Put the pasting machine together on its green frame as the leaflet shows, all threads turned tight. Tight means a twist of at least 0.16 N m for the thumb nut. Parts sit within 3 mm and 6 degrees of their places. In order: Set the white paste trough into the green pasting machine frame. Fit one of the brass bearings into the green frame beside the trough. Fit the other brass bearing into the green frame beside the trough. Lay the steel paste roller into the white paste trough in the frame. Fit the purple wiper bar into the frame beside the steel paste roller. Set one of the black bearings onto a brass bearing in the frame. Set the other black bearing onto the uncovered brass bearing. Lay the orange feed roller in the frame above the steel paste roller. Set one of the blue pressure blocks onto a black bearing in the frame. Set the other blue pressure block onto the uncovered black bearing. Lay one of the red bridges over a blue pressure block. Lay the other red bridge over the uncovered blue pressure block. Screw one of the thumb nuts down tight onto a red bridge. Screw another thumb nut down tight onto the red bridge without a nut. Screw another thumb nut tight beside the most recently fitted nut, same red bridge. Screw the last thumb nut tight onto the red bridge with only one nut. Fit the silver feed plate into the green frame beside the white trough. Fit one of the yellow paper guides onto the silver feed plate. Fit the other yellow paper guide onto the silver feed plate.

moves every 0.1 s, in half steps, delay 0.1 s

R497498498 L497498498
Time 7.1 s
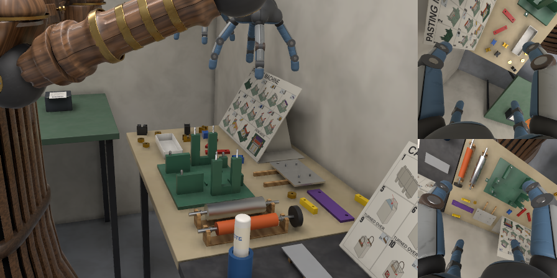C521 R533555526500600500498500600196t500390679i609500679m500609679r391500679e512503425 L497555671500600500502500400195t500610679i610500679m500390679r390500679e511507570

B500503502
B501511508
B503521515
B504532522
B505541528
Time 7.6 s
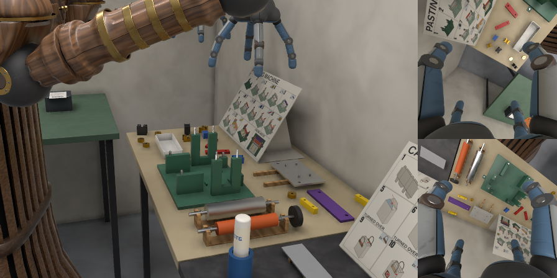C521 R532555535500600500494500600196t500390679i609500679m500609679r391500679e514504433 L492555679500600500506500400195t500610679i610500679m500390679r390500679e510507578

R497500508 B505547533
B506551536
L497496498 B506554538
B505554538
B505552537
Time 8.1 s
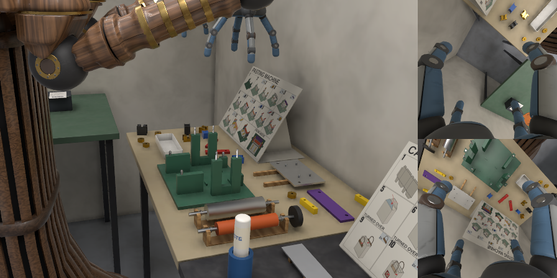C521 R528555584500600500481500598196t500390679i609500679m500609679r391500679e523503476 L468555721500600500519500402195t500610679i610500679m500390679r390500679e500507620

B505548535
B505542531
B504534524
B503525518
B502515511
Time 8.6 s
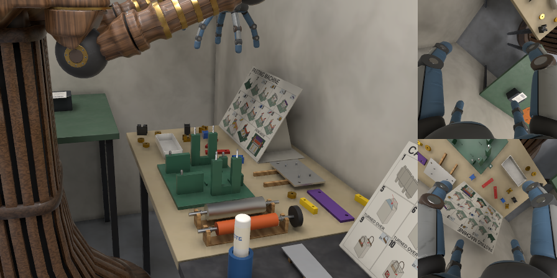C521 R518555624500600499470501595196t500390679i609500679m500609679r391500679e526503518 L443556753500600499530499405195t500610679i610500679m500390679r390500679e486507658

hold
hold
hold
hold
hold
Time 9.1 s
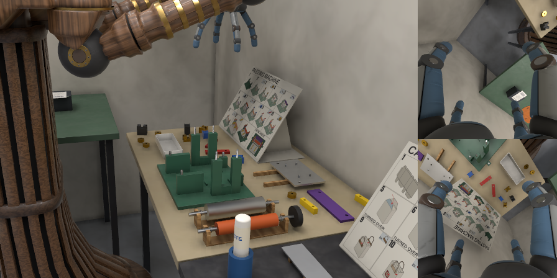C521 R517555626500600500469500595196t500390679i609500679m500609679r391500679e526503524 L441555754500600500531500405195t500610679i610500679m500390679r390500679e483507663

hold
hold
hold
hold
hold
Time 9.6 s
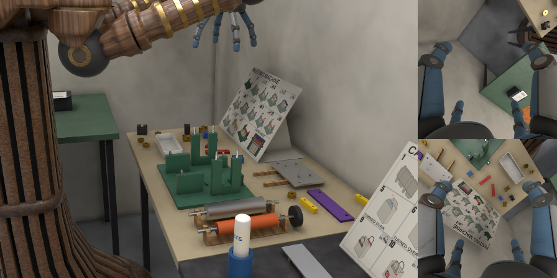C521 R517555627500600500468500595196t500390679i609500679m500609679r391500679e526503525 L440555755500600500531500405195t500610679i610500679m500390679r390500679e483507664

hold
R499494498 L499494498
R499484498e501490504 L499484498e501490502
R497474497e501478504 L497474497e501478502
R496468495e501472504 L496468495e501472502
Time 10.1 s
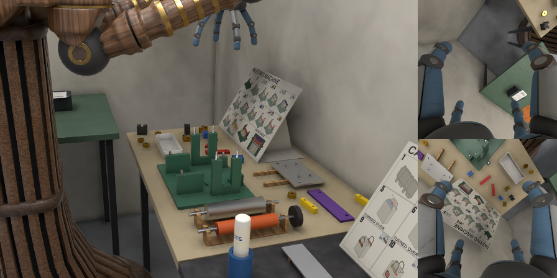C521 R517553627500600500469500595196t500390679i609500679m500609679r391500679e526502525 L440553756500600500531500405195t500610679i610500679m500390679r390500679e483506664

R498464494e501470504 L498462494e501470502
R499454496e501464504 L499452496e501464502
R499448498e500460506 L499446498e500460503
R499452498e500460506 L499450498e500460503
R497454497e501462504 L497456497e501462502
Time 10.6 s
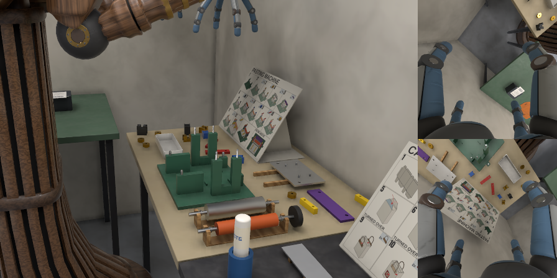C521 R517541627500600500469500595196t500390679i609500679m500609679r391500679e526491525 L440541755500600500531500405195t500610679i610500679m500390679r390500679e483495664

R497456497e501462504 L499458496e503462500
R499456496e501462504 L499454496e501462502
R499460496e501464504 L499456496e501464502
R497458497e501464504 L497458497e501464502
R497456497e501462504 L497456497e501464502
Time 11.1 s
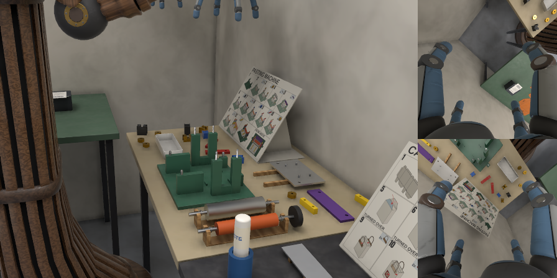C521 R517529627500600500469500595196t500390679i609500679m500609679r391500679e526480525 L440529755500600500531500405195t500610679i610500679m500390679r390500679e483483664

R497458497e501462504 L497458497e501464502
R499458496e501464504 L499458496e501464502
R499458496e501466504 L499458496e501464502
R499460496e501466504 L499458496e501464502
R497460497e501464504 L497458497e501464502
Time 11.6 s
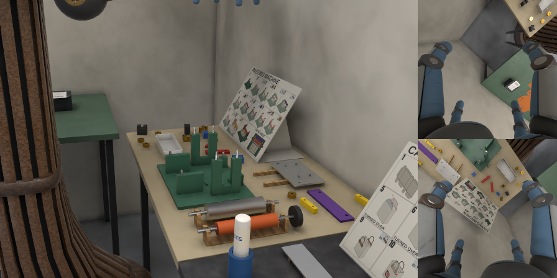C521 R517519627500600500469500595196t500390679i609500679m500609679r391500679e526468525 L440519755500600500531500405195t500610679i610500679m500390679r390500679e483472664

R497460497e501464504 L497458497e501464502
R497458497e501464504 L497456497e501464502
R497456497e501464504 L499456496e501464502
R499458496e501464504 L499458496e503464500
R499458496e501464504 L499458496e501464502
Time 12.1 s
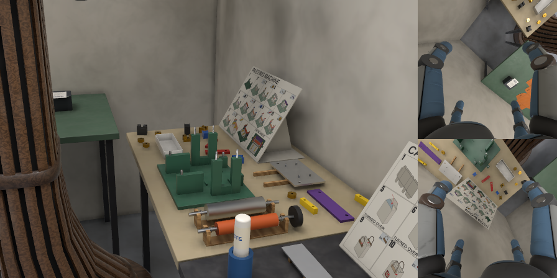C521 R517506627500600500469500595196t500390679i609500679m500609679r391500679e526457525 L440506755500600500531500405195t500610679i610500679m500390679r390500679e483460664

R499458496e501464504 L497456497e501464502
R497458497e501464504 L497458497e501464502
R497460497e501464504 L497458497e501464502
R497458497e501464504 L499456496e501464502
R497456497e501464504 L499456496e501464502
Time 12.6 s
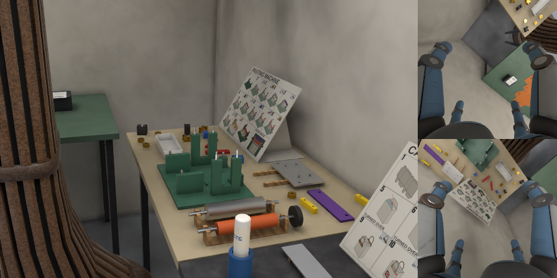C521 R517495627500600500469500595196t500390679i609500679m500609679r391500679e526445525 L440495756500600500531500405195t500610679i610500679m500390679r390500679e483449664

R498458494e501464504 L499458496e501464502
R498462494e501466504 L497460497e501466502
R499466496e502468506 L497466497e503468500
R497472497e504472505 L499472496e504472499
R497482497e502482506 L499480496e503482500
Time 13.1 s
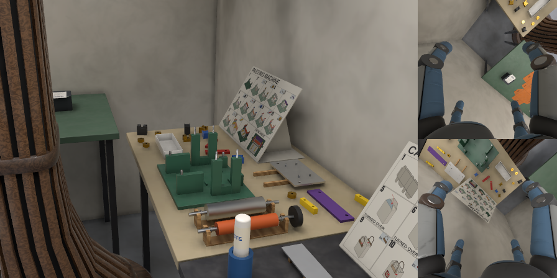C521 R517485627500600500469500595196t500390679i609500679m500609679r391500679e526434525 L440485756500600500531500405195t500610679i610500679m500390679r390500679e483438664

R499490496
L497494497
hold
hold
hold
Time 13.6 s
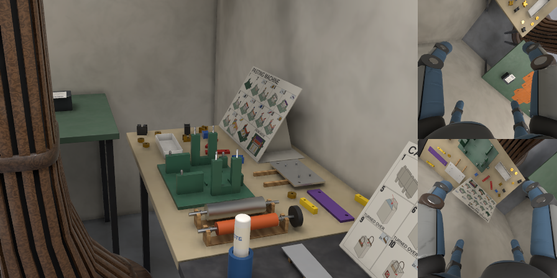C521 R517483627500600500469500595196t500390679i609500679m500609679r391500679e526431525 L440483756500600500531500405195t500610679i610500679m500390679r390500679e483435664

R489524494t500503500i497500500m500497500r503500500 L482516489
R479552492t500509500i491500500m500491500r509500500 L467538484
R474574491t500512500i488500500m500488500r512500500e514534498 L455556479
R469588490t500510500i489500500m500489500r511500500e514536498 L446566475
R467594489t500507500i489500500m500489500r511500500e517546498 L442574474
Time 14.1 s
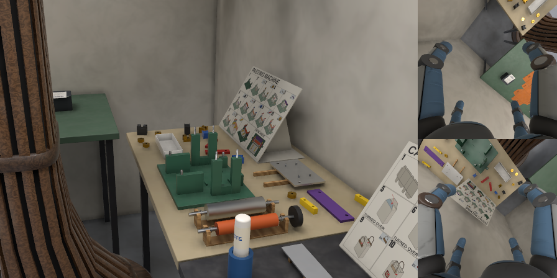C521 R512496626500600500469500595177t500401679i598500679m500598679r402500679e528436524 L433493753500600500531500405195t500610679i610500679m500390679r390500679e484438664

R465596488t500505500i489500500m500489500r511500500e516550500 L441574472
R465596488500502500500t500505500i489500500m500489500r511500500e514548501 L441572472
R465596488t500506500i489500500m500489500r511500500e512550505 L441572472
R465596488t500508500i489500500m500489500r511500500e512552505 L441572472
R467596489t500508500i489500500m500489500r511500500e511552506 L442574474
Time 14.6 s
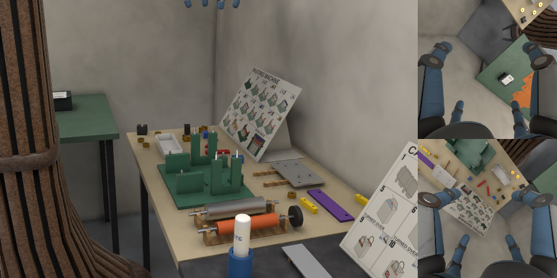C521 R503524624500600499469501595151t500411679i581500679m500582679r419500679e532448524 L416515746500600500531500405195t500610679i610500679m500390679r390500679e485446668

R467594489t500509500i489500500m500489500r511500500e509552508 L442572474
R465596488t500509500i489500500m500489500r511500500e508554509 L441574472
R465596488t500509500i488500500m500488500r512500500e505554514 L441574472
R465596491t500509500i488500500m500488500r512500500e505558514 L442574474
R465596491503502500500t500509500i488500500m500488500r512500500e502556514 L442572474
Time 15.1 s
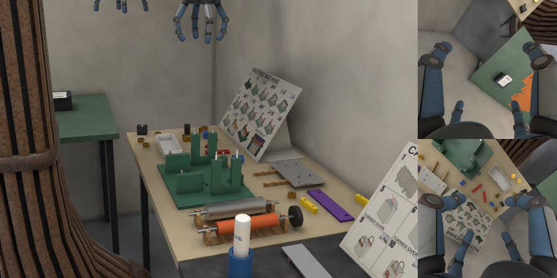C521 R494552622500600499469501595119t500426679i564500679m500564679r436500679e534462527 L401537739500600500531500405195t500610679i610500679m500390679r390500679e483456677

R465596488t500511500i494500500m500494500r506500500e501558513 L442572474
R465596488t500512500i494500500m500494500r506500500e500560516 L442570474
R467596489t500512500 L446564475
R467596489t500503499i493500499m500493499r507500499 L459550480e490534522
R467594489t500509497i484500495m500484495r516500495 L474530486e491522514
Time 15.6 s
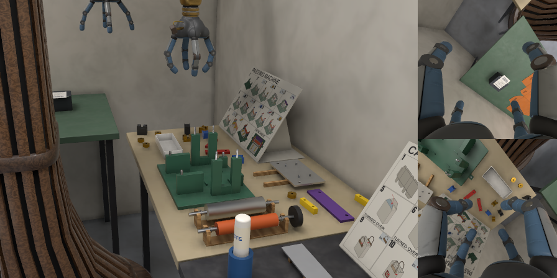C521 R485580620500600500470500595091t500443679i553500679m500553679r447500679e534478532 L385557733500600499531499405195t500610679i610500679m500390679r390500679e477468688

R465596488t500502499i498500499m500498499r502500499 L486514491e501514502
R467598487t500508499i495500499m500495499r505500499 Le505506496
R468596488t500500501i509500502m500509502r491500502
R465598488500502500500
R467596489e479566519 L497498497
